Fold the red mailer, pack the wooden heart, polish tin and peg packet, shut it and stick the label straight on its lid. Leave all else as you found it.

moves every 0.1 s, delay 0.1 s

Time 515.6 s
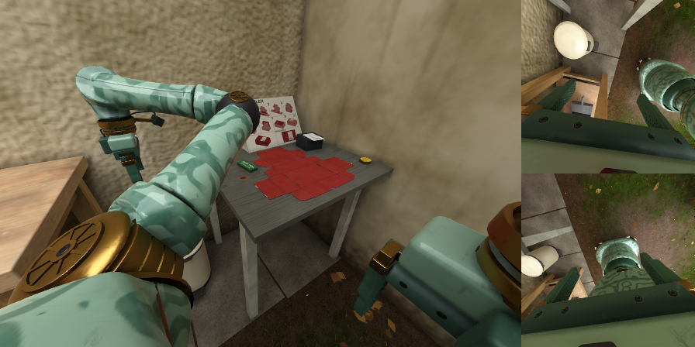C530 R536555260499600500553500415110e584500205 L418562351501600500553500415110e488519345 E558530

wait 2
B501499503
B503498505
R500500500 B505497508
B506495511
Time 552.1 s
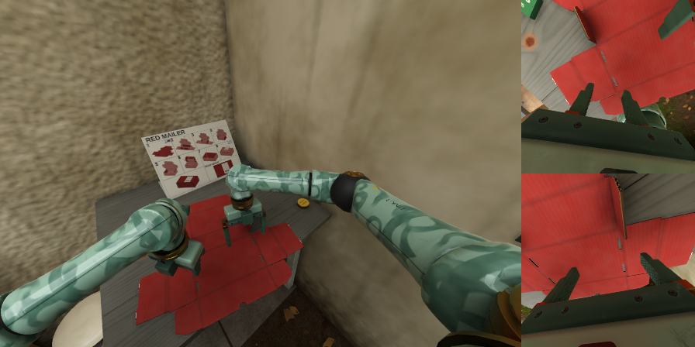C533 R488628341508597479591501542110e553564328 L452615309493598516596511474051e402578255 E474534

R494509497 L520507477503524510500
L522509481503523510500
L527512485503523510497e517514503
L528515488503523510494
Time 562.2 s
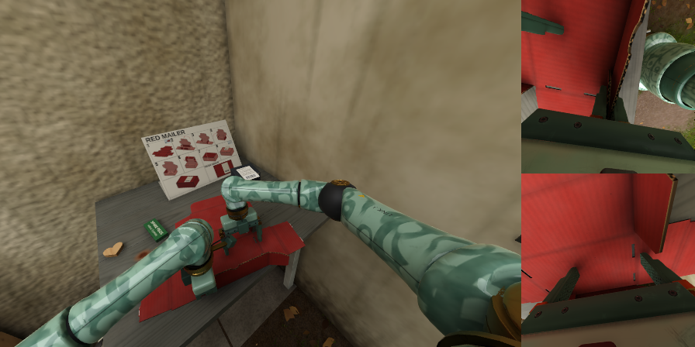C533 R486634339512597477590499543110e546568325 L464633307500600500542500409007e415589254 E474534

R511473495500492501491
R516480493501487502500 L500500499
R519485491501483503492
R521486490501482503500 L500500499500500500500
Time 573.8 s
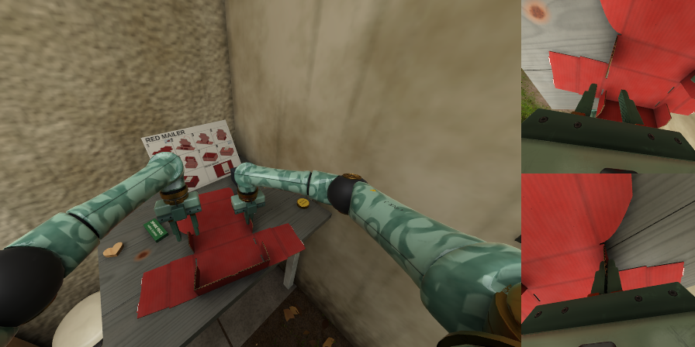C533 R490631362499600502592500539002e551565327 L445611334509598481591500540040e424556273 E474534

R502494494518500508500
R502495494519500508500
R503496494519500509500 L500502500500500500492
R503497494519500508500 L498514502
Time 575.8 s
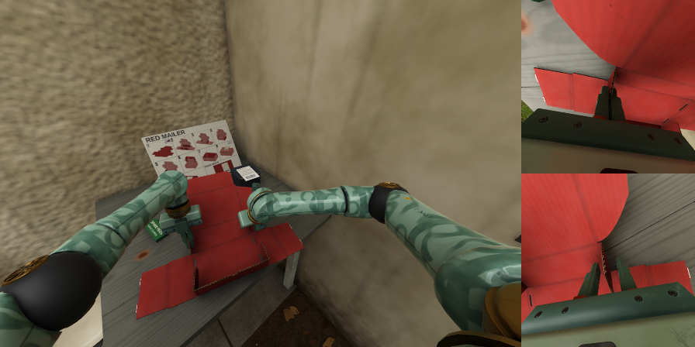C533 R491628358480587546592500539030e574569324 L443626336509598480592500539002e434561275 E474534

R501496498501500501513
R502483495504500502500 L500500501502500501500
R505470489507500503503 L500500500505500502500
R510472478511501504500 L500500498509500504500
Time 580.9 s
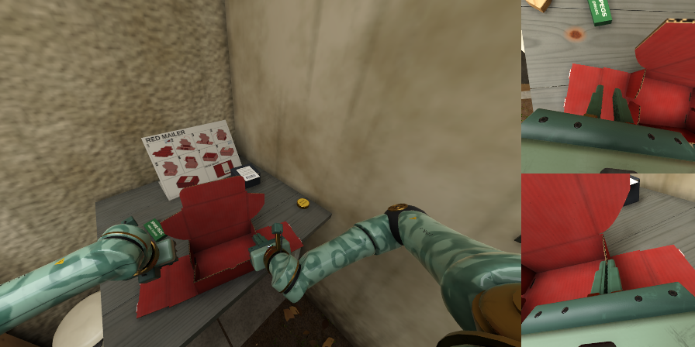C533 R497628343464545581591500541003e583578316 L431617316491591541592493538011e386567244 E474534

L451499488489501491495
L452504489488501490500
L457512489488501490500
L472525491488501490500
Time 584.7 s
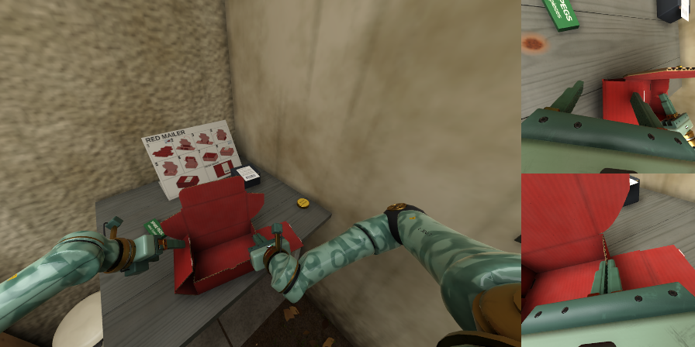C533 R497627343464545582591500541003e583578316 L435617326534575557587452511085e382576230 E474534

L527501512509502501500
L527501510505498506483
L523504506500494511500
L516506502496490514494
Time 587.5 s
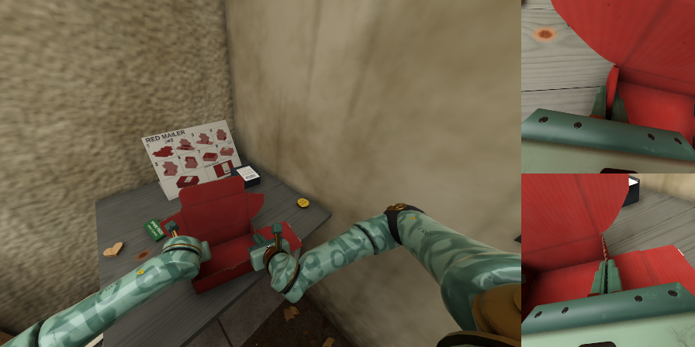C533 R496627343464545582591500540003e583578316 L446628328475582552591501541009e406588250 E474534

L499506499
L499511499
L499514500e502501500
L498518499
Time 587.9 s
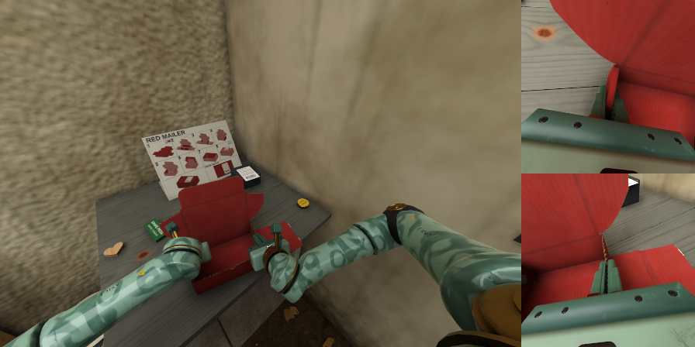C533 R496628344464545582591499540003e582579317 L446629328476582552591501541009e406588250 E474534

L498518500
L498515499
hold
L498509499
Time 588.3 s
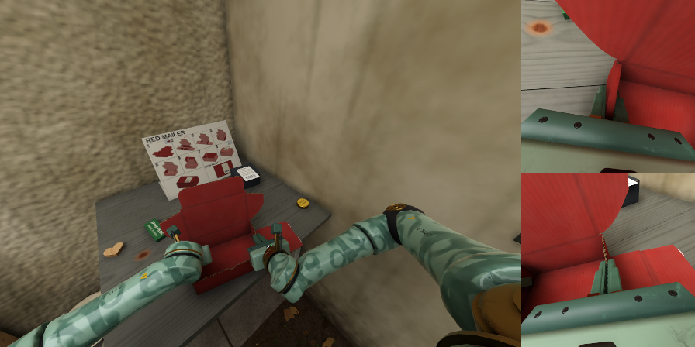C533 R496628344464545582591500540003e582579316 L446632328476582552591501541009e406588250 E474534

hold
hold
L498512499499499501510
L498515499499499501507
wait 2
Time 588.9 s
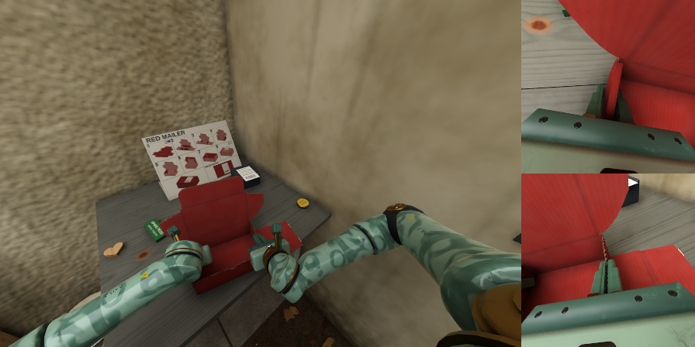C533 R496628344464545582591500540003e582579317 L446633328476583551591501541016e407589250 E474534

hold
L498511501
hold
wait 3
L498512501
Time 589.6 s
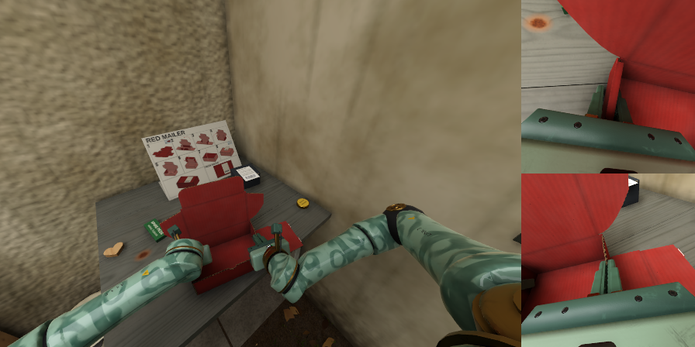C533 R496628344464545582591500540003e582579317 L446634328476584549591502541016e407588250 E474534

L498513501
hold
hold
hold
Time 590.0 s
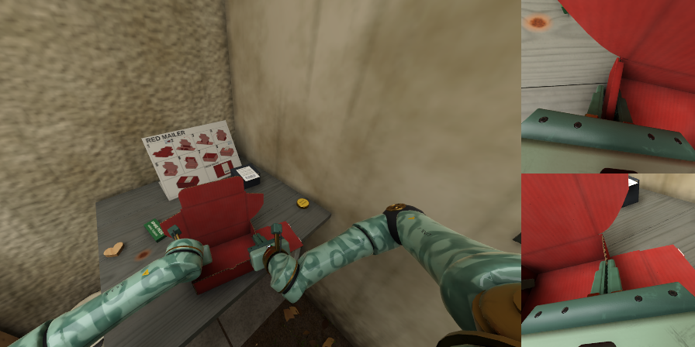C533 R496628344464545582591500540003e582579317 L446634328476584549591502541016e407589251 E474534

L498505502504500502500
L498499502504500501483
L498498502505501500500
R501501500499500500528
hold
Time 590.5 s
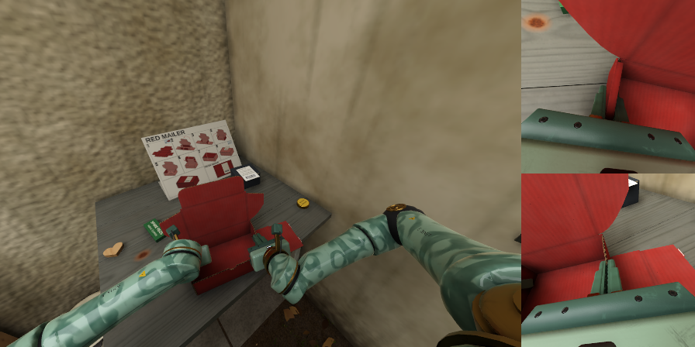C533 R497627343464544582592500540004e583579316 L447633327478584550591500540009e406588249 E474534

hold
L499500501
R500499499500500501505
R504494490
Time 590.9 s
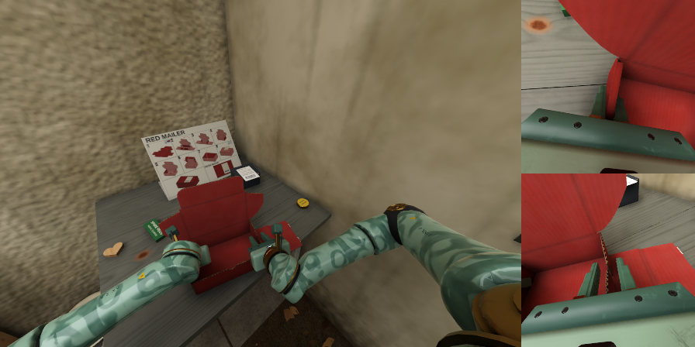C533 R497628343464545582591500540036e583578316 L446633328477583551591500541009e406589249 E474534

R509489481499500500500
R511483475494499498500
R513480478488498496495
R517483491484498495500
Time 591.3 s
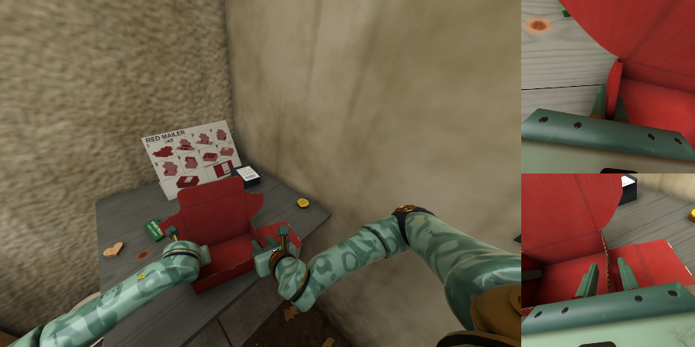C533 R500622335464550579591501541035e586578315 L446633328477583551591500541009e406589249 E474534

R522490506483498495495e526464502
R525496519483498495500e529460498
R528499529482498495494
R529499533482498495500
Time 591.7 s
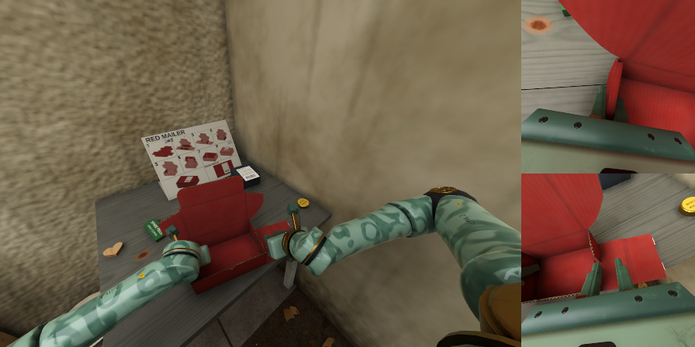C533 R510619339467570563590505543019e597565314 L446633328477583551591500541009e406589249 E474534

R529500533482498495494
R529499533483498495500
R530499533482499495495
R530500532482499495500
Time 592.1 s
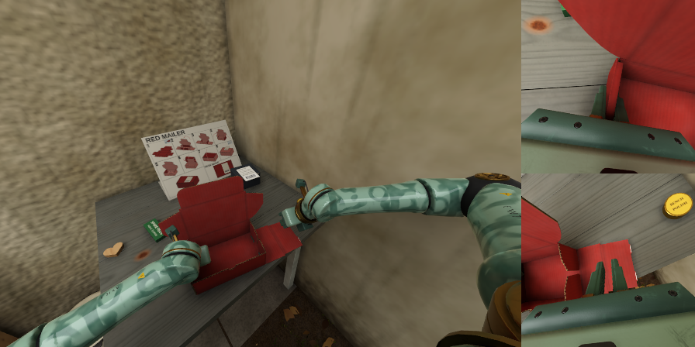C533 R523619353471586542590510543007e606553311 L446633328477583551591500541009e406588249 E474534

R528502530482498495500
R524509525482498495500
R518517517482498495500
R511527508483498495500
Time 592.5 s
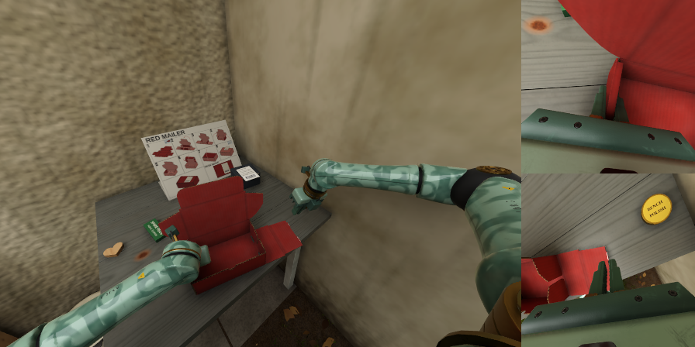C533 R534621365476596517590515541007e605551312 L446633328477583551591500541009e406588249 E474534

R505531502485498495503
R502522499491499497503
hold
hold
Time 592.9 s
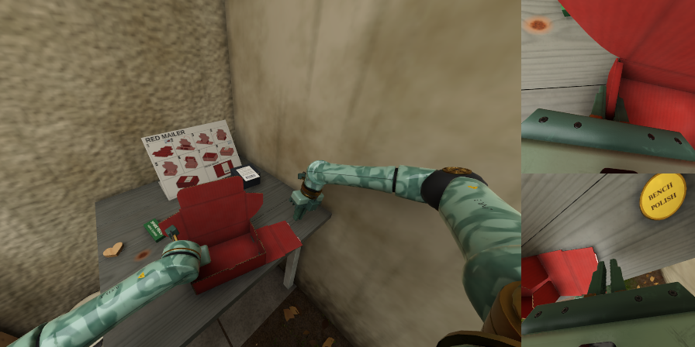C533 R536631366480598499590518540010e596555317 L446633328477583551591500541009e406588249 E474534

hold
hold
hold
R500500500500500500503
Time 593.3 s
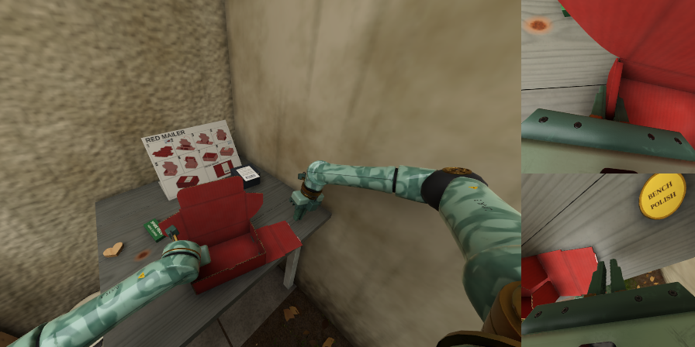C533 R536631366481598500590518540010e596555317 L446633328477583551591500541009e406588249 E474534

R500500500500500500503
R500500500500500500495
hold
hold
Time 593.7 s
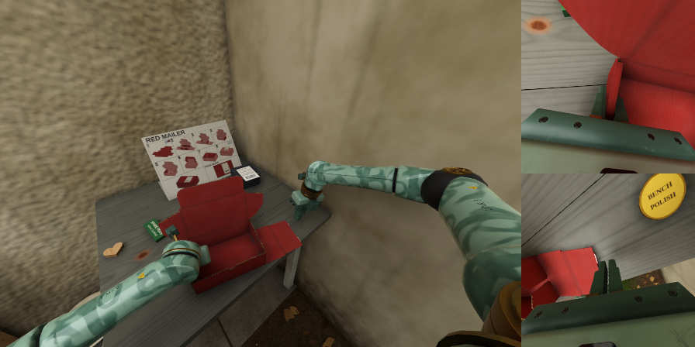C533 R536631366481598500590518540005e596555318 L446633328477583551591500541009e406588249 E474534

hold
hold
hold
R500500500
R500500501
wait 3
R498504500499499501500 L500497500502501500500
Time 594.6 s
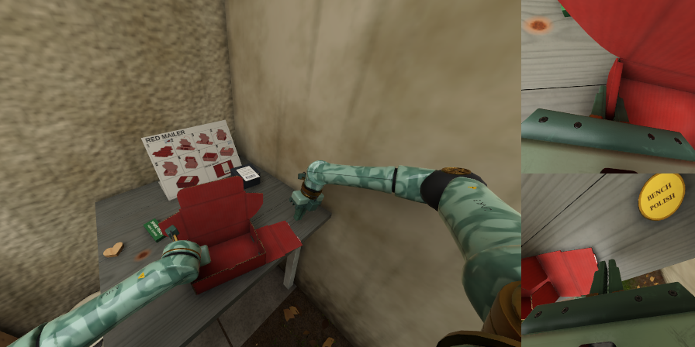C533 R536631366481598500590518540005e596555318 L446633328477583551591500541009e406588249 E474534

R496509501499498503500 L499493500502501499500
R494512500499499503500 L500489501
R493512497499499503500 L500488501501500499500
R491508495e495501503
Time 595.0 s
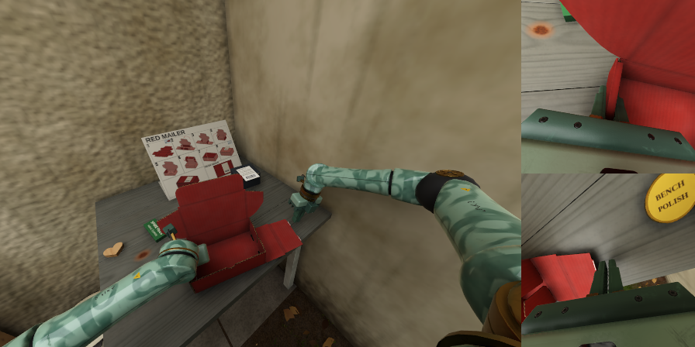C533 R534635366477597498588522541005e595557318 L446630328478582553592499540009e405588248 E474534

R491502495 L500497499
R490497495 L500499499
R490494495502500501500
R491489495504500501500 L501501500
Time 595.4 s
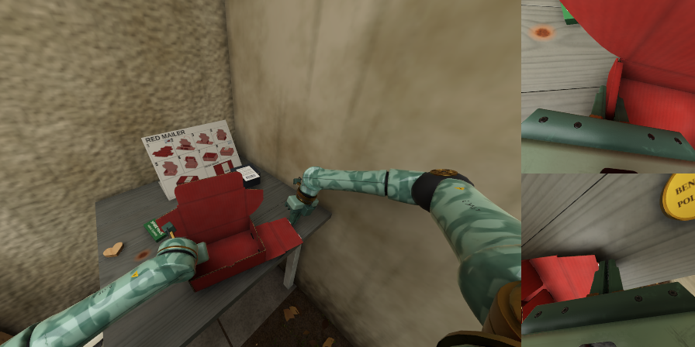C533 R531636365476597498588522542004e593557319 L446629328478582553592499540009e405587249 E474534

R490485494506500501500 L503503500
R488483493508500501500 L504506500
R486483493509501500500 L504507500501500498500e501501500
R485484492508501500500 L504507500501500498500e501500501
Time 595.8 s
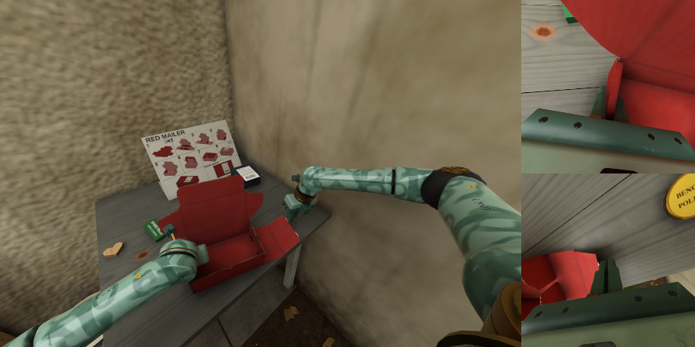C533 R527630363476597508588518543004e596554318 L445631328477582552592501540009e405588248 E474534

R483485491508500500500 L503506501501500499500
R482488490507500501500 L503504500
R480489490506500503523
R482489492504498507500 L502502500
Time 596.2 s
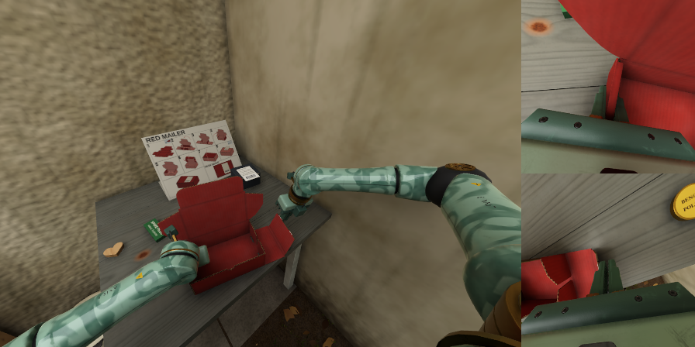C533 R521624360476595519589514544005e597552318 L445633328478583552592500540009e405588249 E474534

R485488494503496511540
R487488495502495514527
R486489495501495515527
R482491495500494516500
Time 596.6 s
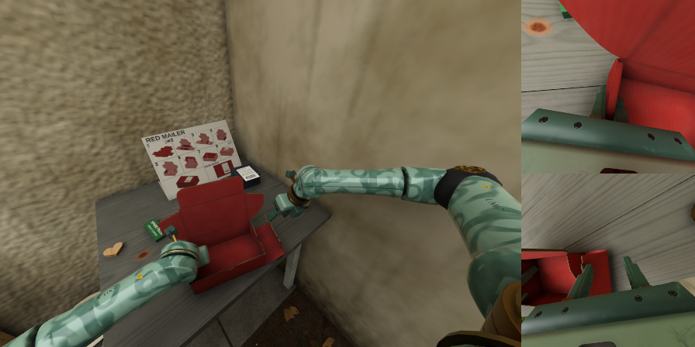C533 R514619358460589521583526549069e599553316 L446633328478583552592500539009e405588249 E474534

R479495495499493517509
R477501494498491518500
R476505494499491518500
R474505493502493516500
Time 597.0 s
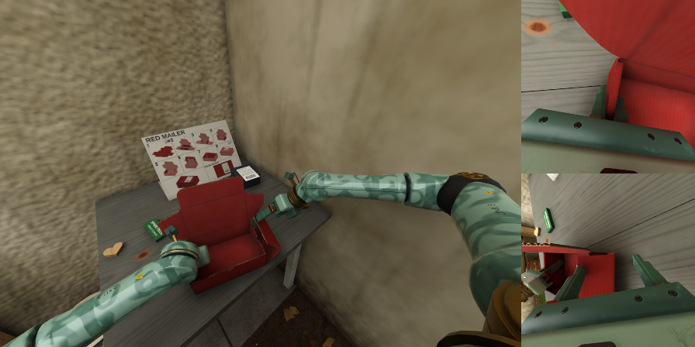C533 R505618356437577514569546556086e601555314 L446633328478583552592500539009e405588249 E474534

R474503491504495512491
R473501487506498506500
R474501485508502500490
R480503486508506493500
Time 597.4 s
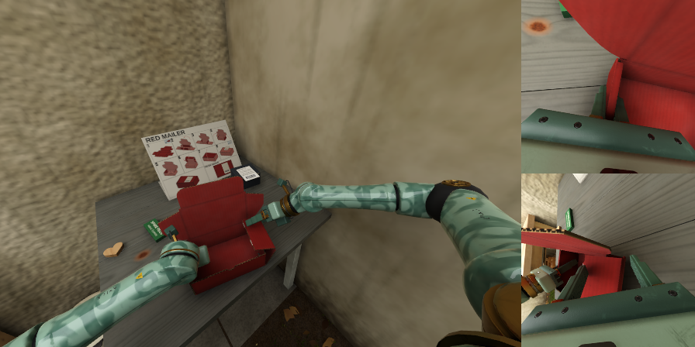C533 R494619351427566515559550563066e598561315 L446633328478583551592500539009e405588249 E474534

R487506489507509488494
R494508494507512485500
R500510497507514484493
R504510499507513484500
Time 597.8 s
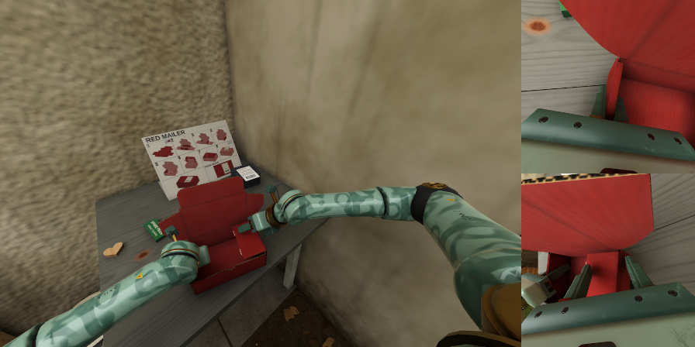C533 R489622348442575532574533559053e592564318 L446633328478583552592500539009e405588249 E474534

R505511500507511486493
R506511500506510487500e479505507
R506511500505509488492
R506511502505508490500
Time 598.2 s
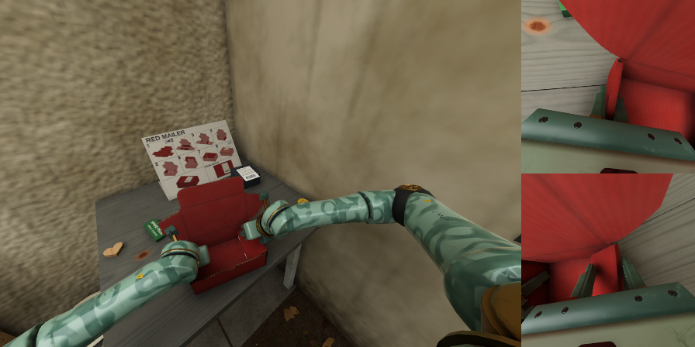C533 R491626347464581546587512548039e584568321 L446633328478583552592500539009e405588249 E474534

R506512502504508491495
R505512502503506493500
R503511501502504495492
R503507501501502497500
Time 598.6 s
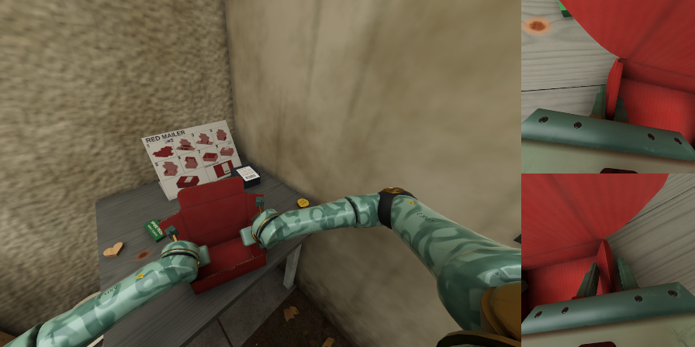C533 R493631348477581553592500540026e577571322 L446633328479583552592499539009e405588249 E474534

R504503501500501498474
R504500502
R502498501
R503496502
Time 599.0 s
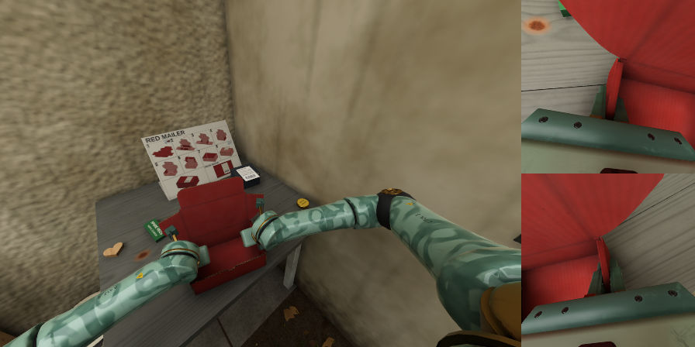C533 R494632348479582554592498539009e577572322 L446633328479583551592499539009e405588249 E474534

R504496502
R503496502
R502496501
hold
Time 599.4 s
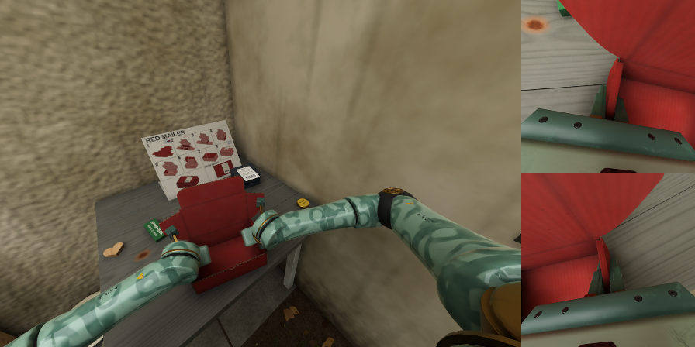C533 R495631348479581554592497540008e577571322 L447633328479583552592498539009e405588249 E474534

hold
hold
R502501501499500501509
R502504501
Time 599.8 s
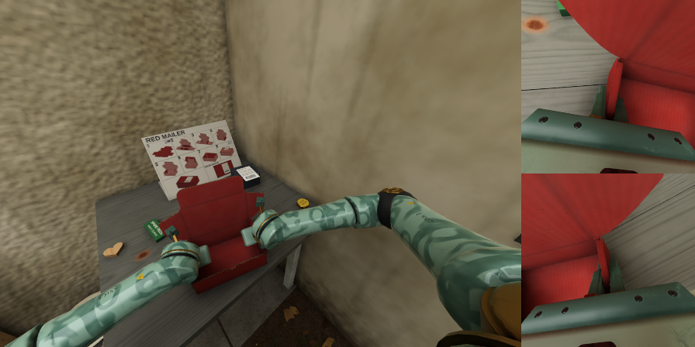C533 R495631348480581554592496540008e577571322 L447633328479583553592498539009e405588249 E474534

R502508501
R502511501
R502513501500501499500
R502515500
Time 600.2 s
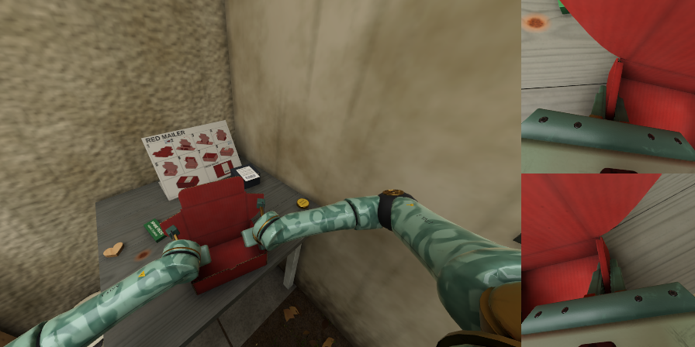C533 R494633349478581554592498540010e578572321 L447634328479584550592499540009e406588250 E474534

hold
R503510501
hold
hold
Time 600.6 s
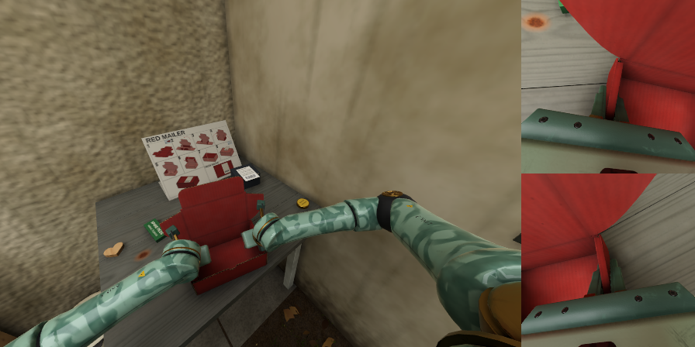C533 R494634349478582554592498540009e577573321 L446634328479584550592499540009e406588250 E474534

R502512501500501499510
R502515501500501499508
hold
hold
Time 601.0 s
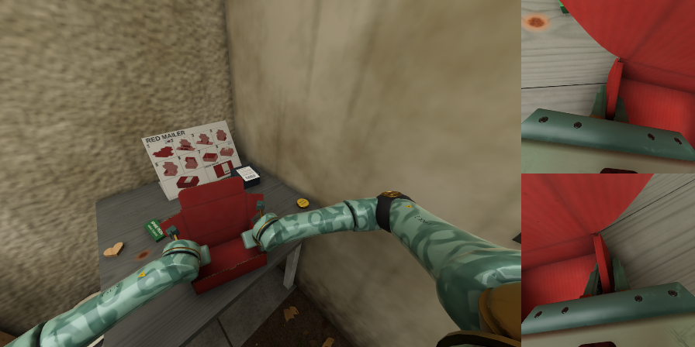C533 R494635349479582552592498540018e577573321 L446634328479584550592499540009e406588250 E474534

hold
hold
hold
R502505502503501500503e500501500 L498500502503500502517
R503499502503501500508
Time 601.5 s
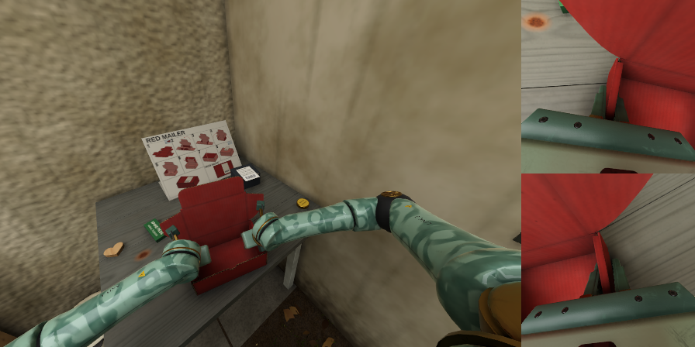C533 R494636348479583552592499540018e577573321 L446634328479584550592499540009e406588250 E474534

R502493502 L498501501
R501488501502500500500 L498499500
R500480499498499500500 L499489499498500499500
R501473497493498499507 L501476498494500497505
